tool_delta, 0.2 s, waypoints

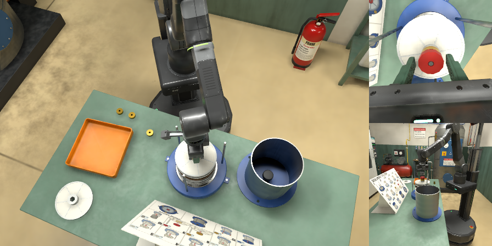R -22 967 380, 0 100 0, -9 0 100, 57. Base. Camera 1170, -5 89 45, 100 6 0

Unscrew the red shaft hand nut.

R500500500500500559500 B500501500
